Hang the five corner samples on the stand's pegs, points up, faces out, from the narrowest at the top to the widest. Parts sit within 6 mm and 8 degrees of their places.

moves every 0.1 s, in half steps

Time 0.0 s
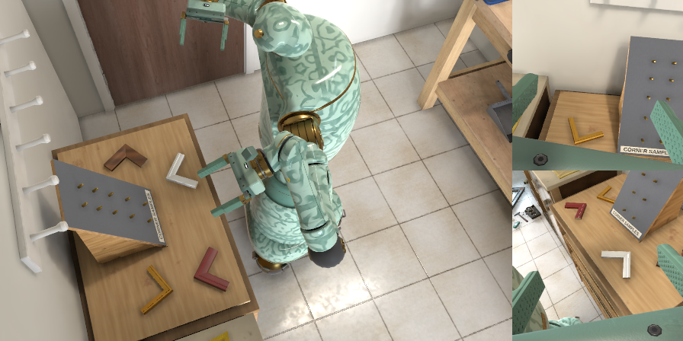C559 R460782523490549413401491506110e454813613 L471766392413533463466515593110e547802373

hold
B500499502
B499497508
B497494515
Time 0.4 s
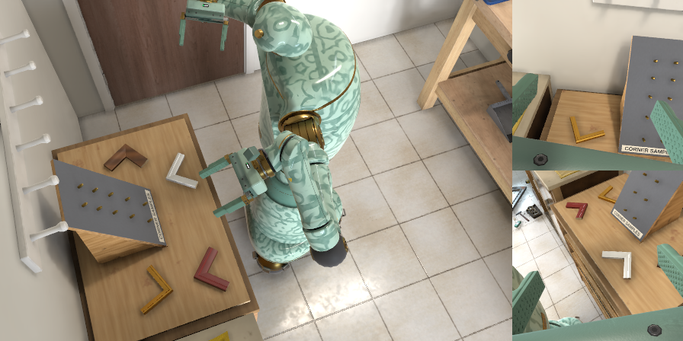C559 R460782523492549413400491504110e453813612 L473766391414533462465515592110e548802374

B495491523
B494489530
B494486537
R500500500 L500500500 B493483544
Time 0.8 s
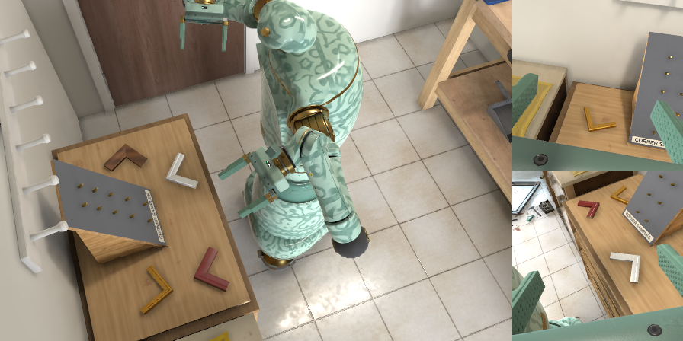C559 R461782520501549413401491494110e446813609 L488766391418533453455515588110e562802380

B491480550
B490478556
B490476562
B489474566
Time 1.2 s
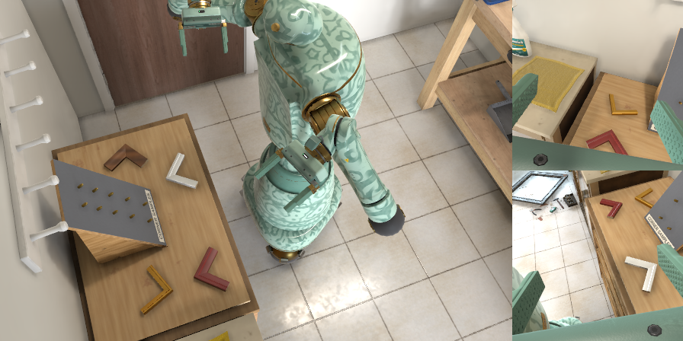C559 R464782516516549414403491477110e433813601 L513766393428533439440515579110e587802396

B489473570
B488471574
B488470577
B487469579
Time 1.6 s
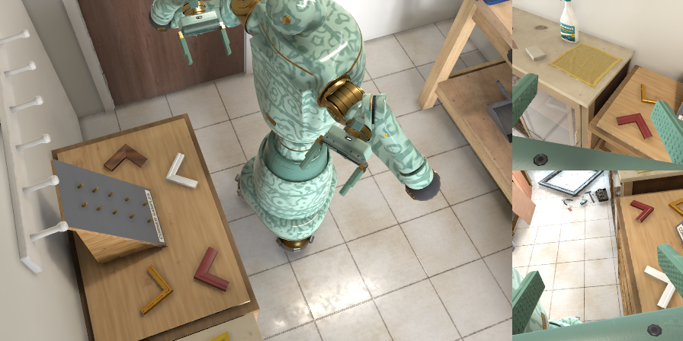C559 R468782511536549420411491455110e419813588 L544766404444532424424515563110e615802422

B487468581
B487468581
B487468581
B487468581
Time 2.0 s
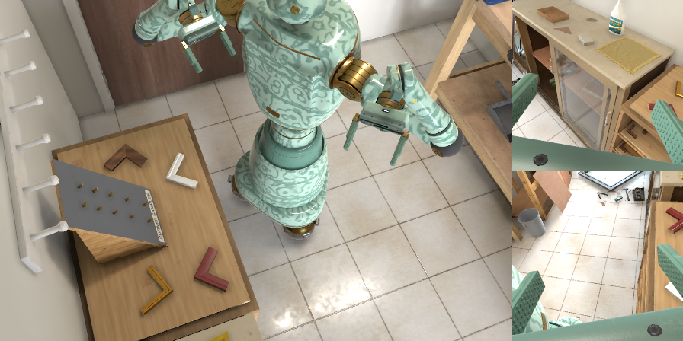C559 R472782508552549430423491436110e407813570 L571766420462533414412515545110e638802458

B488469580
B488470577
B488471574
B488472571
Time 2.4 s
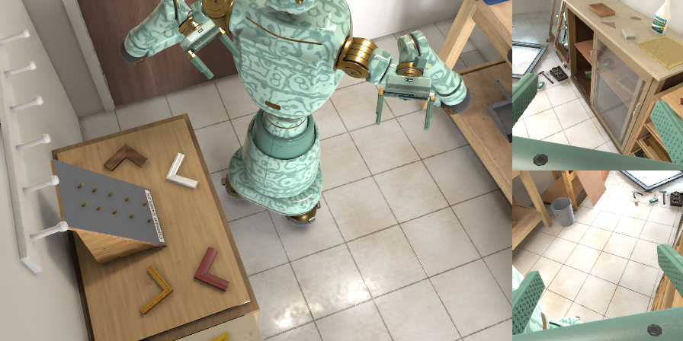C559 R479782506569549447443491418110e400813550 L597766446486533406403515520110e651802497

B489474568
B490476563
B490478557
B491480551
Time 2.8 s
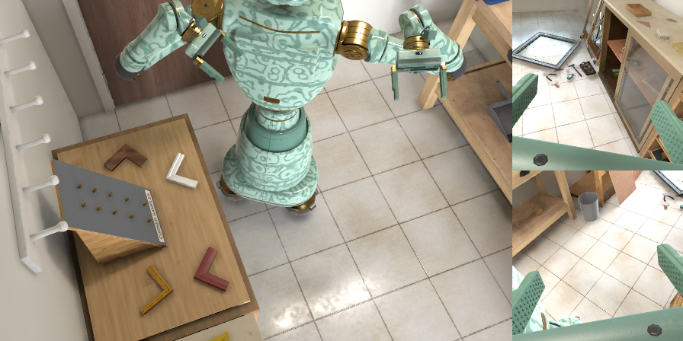C559 R484782505577549459458491410110e398813533 L610766466502533405401515503110e655802530

B492482546
B493485539
B494488532
B496490525
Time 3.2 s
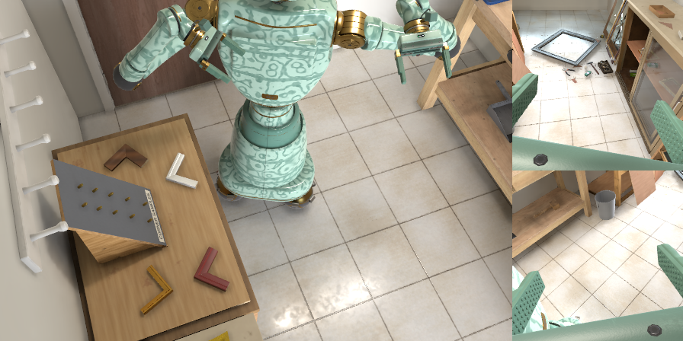C559 R487782505582549470470491405110e399813522 L618766484515533407402515490110e654802551

B497493517
B498496510
hold
hold
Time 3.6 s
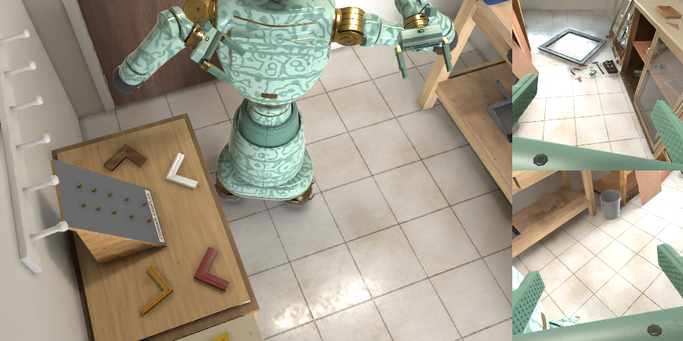C559 R488782505583549472473491404110e399813519 L619766487517533407402515487110e653802557

hold
hold
hold
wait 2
R486506497502502498460
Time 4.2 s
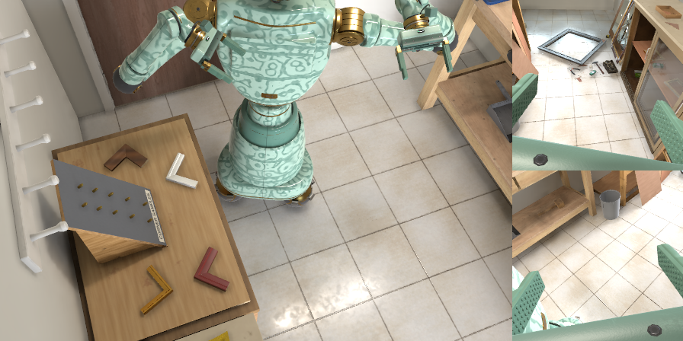C559 R488782505583549472472491404110e399813519 L619766487517533407402515487110e653802557

R469514491506506499460
R443524483510512497460
R422534475514516495475
R408540470517518493500e464546591
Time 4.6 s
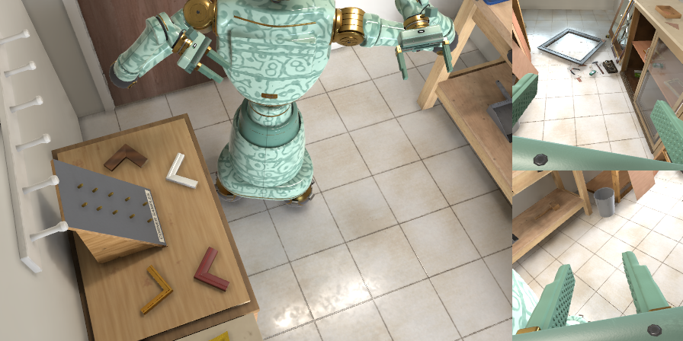C559 R476787501582549469465499406045e392820531 L619766487517533407402515487110e653802557

R404542468517520493500e472540590
R404542468519522494500e479532585
R404542468518522496500e486524573
R404544466518520496500
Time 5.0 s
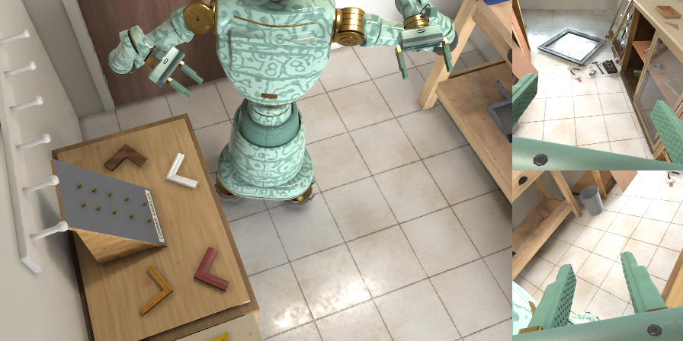C559 R455797494579549463451514414045e388828550 L619766487517532407402515487110e653802557

R404544466519520494500
R405544464519522494500
R405542464518522496500
R405542462518520496500
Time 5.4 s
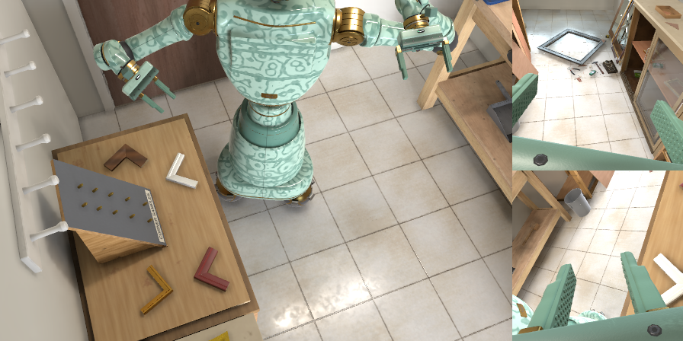C559 R437805487576550458441526424045e386829560 L619766487517533407402515487110e653802557

R405544460519520494500e495492514
R405544458519522494500e494488505
R407544456517522493500e492484499
R407544454516522495500e491478489
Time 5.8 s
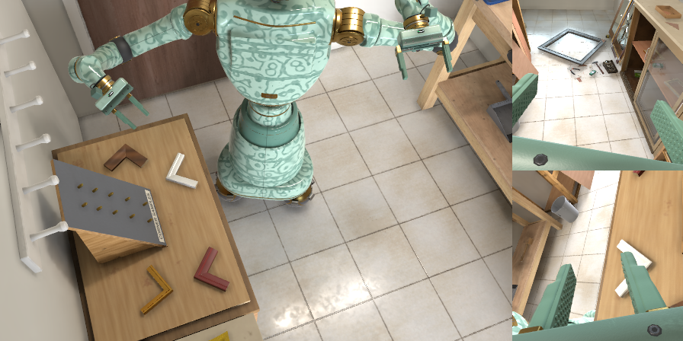C559 R414816476572552454431541440045e384826562 L619766487517533407402515487110e653802557

R410544452518522496500e492474479
R412542449519520494500e493472465
R416542443519520494500e498474454
R425542438517522493500e505480440
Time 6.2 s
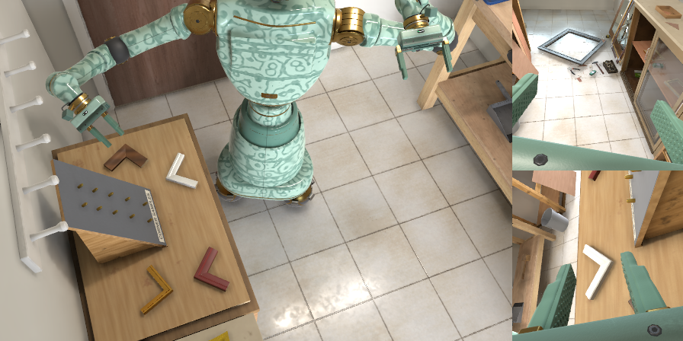C559 R394826465567556451426552457045e383820555 L619766487517533407402515487110e653802557

R437536435514520495500e512482431
R458526446512514497500
R479514460508510499500
R492506479
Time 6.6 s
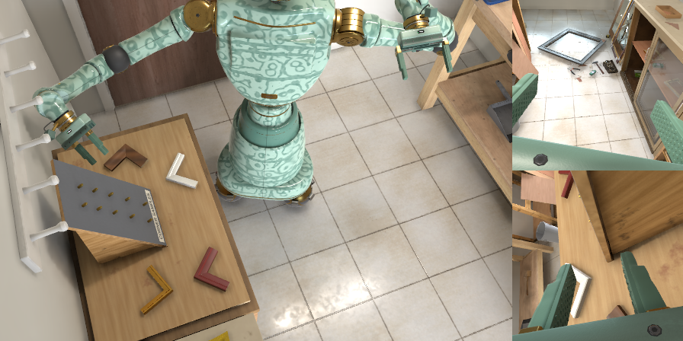C559 R384832454563558449424557470045e385817542 L619766487517533407402515487110e653802557

R499500494
hold
hold
R511510491
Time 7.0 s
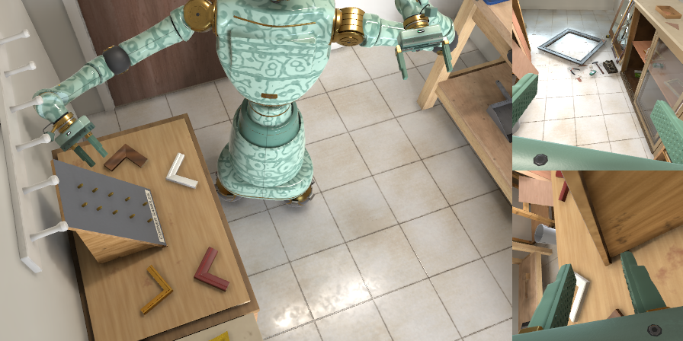C559 R384832453563559449423557471045e386817541 L619766487517533407402515487110e653802557

R522520480502500500500
R537532467
R546540458
R545538462502500500500
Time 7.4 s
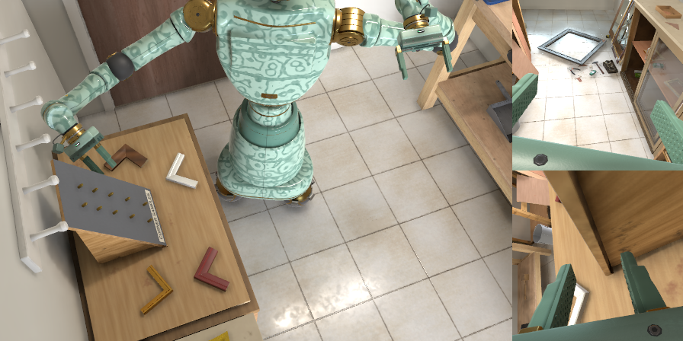C559 R392839446563559450423557471045e389821537 L619766487517533407402515487110e653802557

R537530469
R526520478
R515512487500498500500
hold
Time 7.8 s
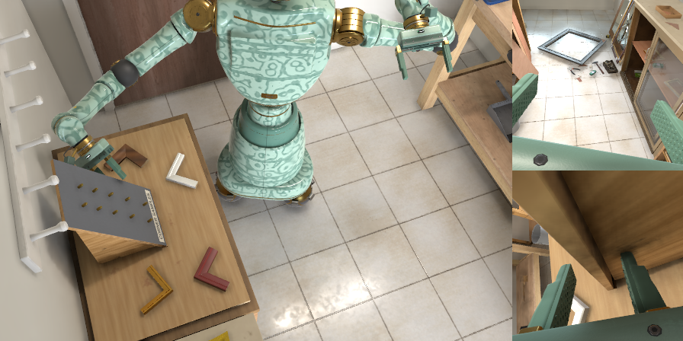C559 R397843441563560450423557472045e392823533 L619766487517533407402515487110e653802557

R502500498
hold
R502500498500500500460
R502500498500500500460
R502498498498500500466
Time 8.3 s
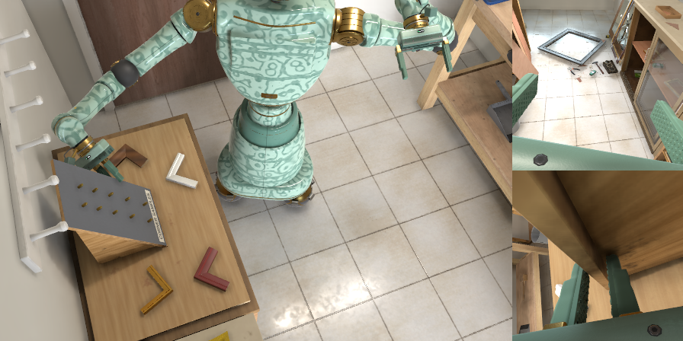C559 R398844441563560451423558472012e393823533 L619766487517532407402515487110e653802557

hold
hold
hold
R501500492
R503500484
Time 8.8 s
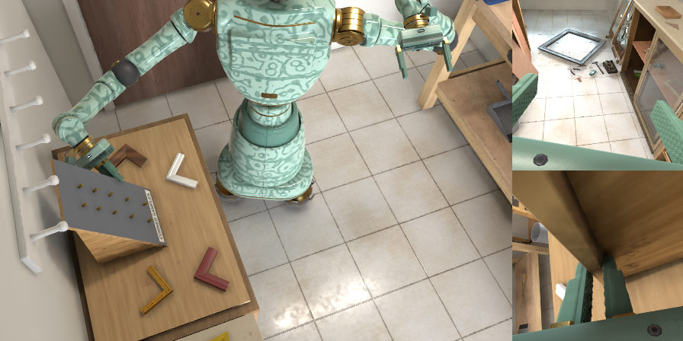C559 R398844441563560451423557471012e393823533 L619766487517532407402515487110e653802557

R510500475
R519500467500504498500
R534502473500508498500
R549502490500512498500
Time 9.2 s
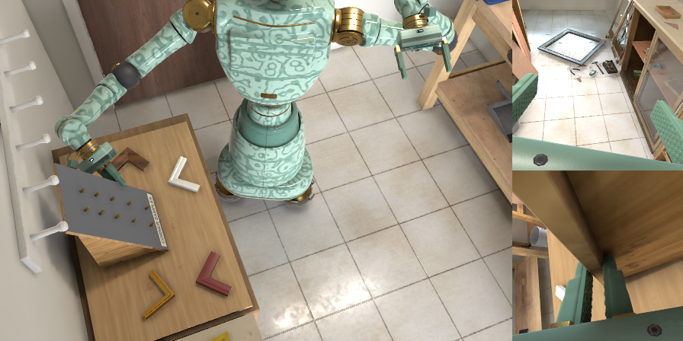C559 R401844438561560449422557474012e394824531 L618765487517532407402515487110e653802557

R563502511500514498500e507556541
R573502534500516498500e507564559
R580502551502518498500e504560571
R585502561502518498500e506554571
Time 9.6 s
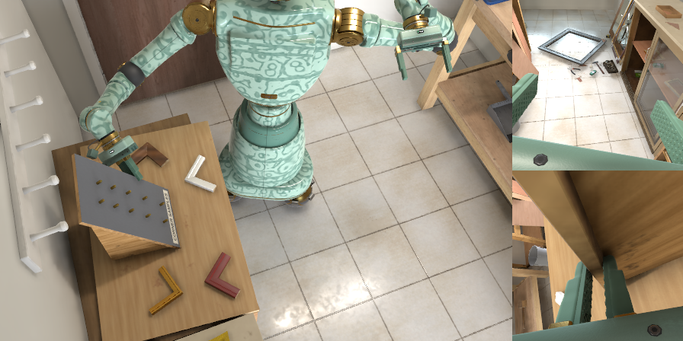C559 R415844445553559439419557484013e395836543 L618766487517533407402515487110e653802557

R589502564504516498500e511548563
R593502562504516498500e518542554
R594502554504518498500
R594502550504518498500
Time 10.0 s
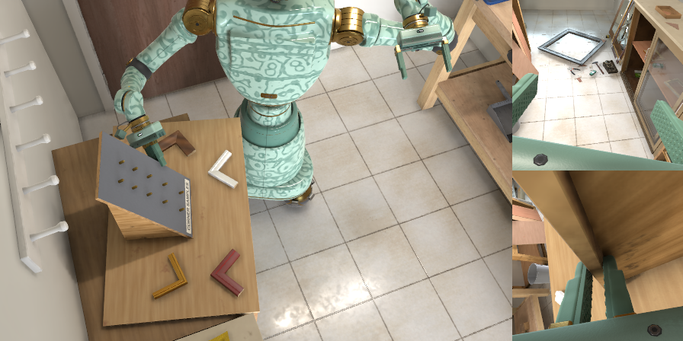C559 R431843457543559432418557497013e398845556 L618765487517533407402515487110e653802557

R591502544504516498500
R585502539502512498500
R574502532502510498500
R560502525504508498500
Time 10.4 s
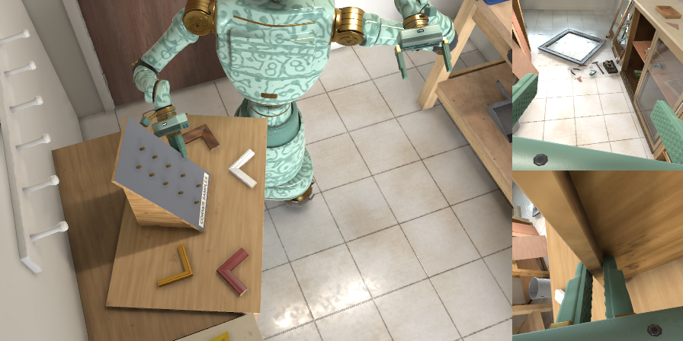C559 R446843466535559427418557506012e402850560 L618765487517532407402515487110e653802557

R543502516504506498526
R526502506
hold
hold
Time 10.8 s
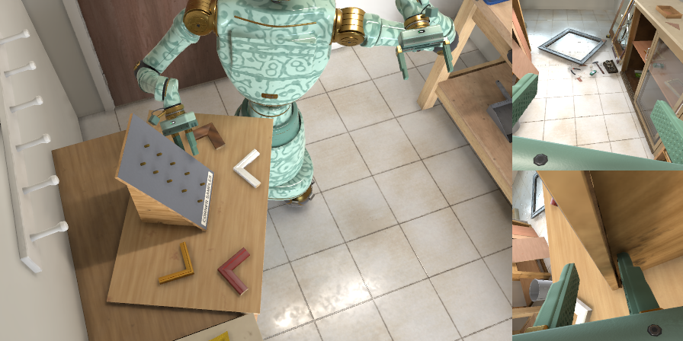C559 R451844467535560427418557508038e403851559 L619766487517533407402515487110e653802557

R501504506502498500500
R509508517506496499500e500502504
R512512525510492499500e498498506
R514514529512490499500
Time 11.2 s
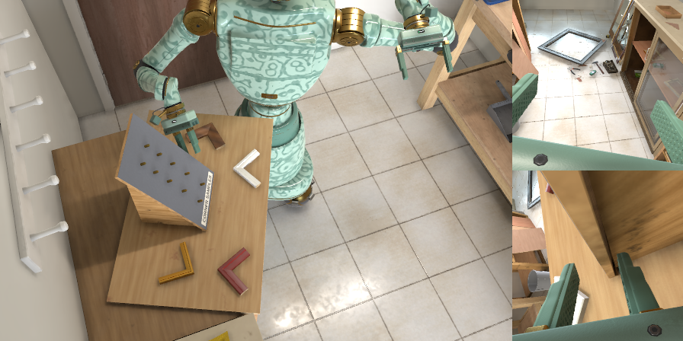C559 R452846471538563432418557508038e403851560 L619766487517533407402515487110e653802557

R510510525510494499500
R505506512
hold
R500500500500498500500
